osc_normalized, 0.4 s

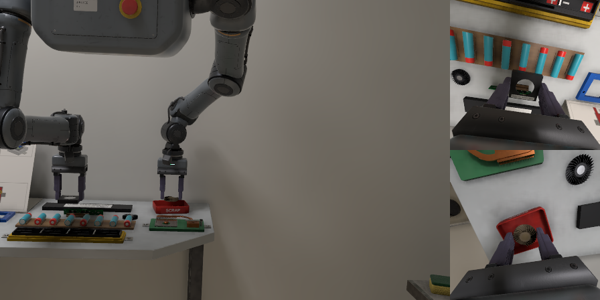R 509 -40 54, 0 0 -100, -17 99 0, 47. L 322 231 76, 0 0 -100, -17 99 0, 57. Base. Camera -1198 -365 460, 99 9 -14, 10 -99 5

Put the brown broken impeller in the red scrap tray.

[0.020, 0.001, -0.012, 0.000, 0.000, 0.000, 0.09, 0.000, 0.000, 0.000, 0.000, 0.000, 0.000, -0.01, 0.000, 0.000, 0.000]
